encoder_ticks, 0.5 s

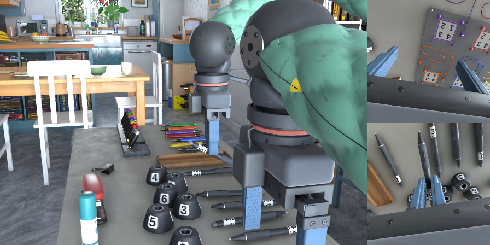R joints -29 125 22 118 114 -67 42, 641 -414 100, -2 2 -100, 7 100 2, 11. L joints 78 23 -64 107 84 -113 81, 693 -32 118, 0 0 -100, 0 100 0, 110. Torso joints 465. Camera 869 287 345, -22 -94 -25, -97 23 1
1723,3466,2295,3396,3345,1289,2527,11,2932,2306,1314,3267,3007,765,2965,110,465

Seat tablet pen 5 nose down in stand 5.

1772,3476,2297,3469,3123,1455,2693,0,2932,2307,1314,3267,3006,765,2965,110,465
